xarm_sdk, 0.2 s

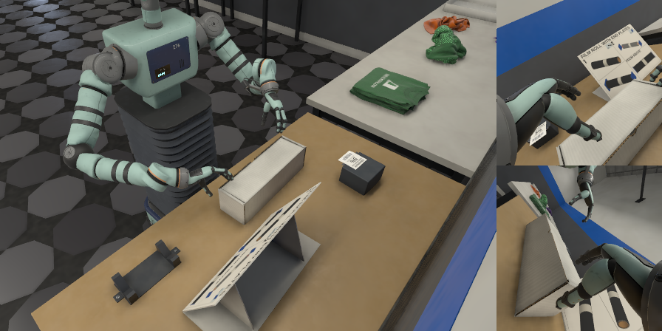R 541 -181 923, 44 43 -79, 32 75 58, 72, tips 13 -6 104, 19 72 108, 3 83 106. L 547 62 1029, 17 -40 -90, -96 15 -25, 73, tips 13 4 105, 18 -82 105, 3 -82 105. Base. Camera 1113 -639 1705, -50 52 -69, 73 69 -1
right.set_servo_cartesian([540.6, -181.1, 923.1, 143.5, 11.1, 148.5])
right.set_gripper_position(755)
right.move_thumb(12.8, -6.4, 104.2)
right.move_index(18.7, 72.4, 107.5)
right.move_middle(3.5, 83.2, 105.6)
left.set_servo_cartesian([547.1, 62.3, 1029.4, -164.7, -21.0, -104.5])
left.set_gripper_position(769)
left.move_thumb(13.0, 3.7, 104.7)
left.move_index(17.9, -81.8, 105.3)
left.move_middle(3.4, -81.9, 105.1)
base.move(0.0, 0.0, 0.0)

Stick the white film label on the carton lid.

right.set_servo_cartesian([541.3, -180.4, 925.4, 143.4, 11.1, 148.5])
right.set_gripper_position(818)
right.move_thumb(12.7, -5.8, 104.2)
right.move_index(17.7, 84.4, 105.5)
right.move_middle(3.2, 83.9, 105.6)
left.set_servo_cartesian([547.3, 62.5, 1029.0, -164.7, -21.0, -104.5])
left.set_gripper_position(767)
left.move_thumb(12.8, 3.6, 104.7)
left.move_index(17.9, -82.0, 105.3)
left.move_middle(3.4, -82.1, 105.1)
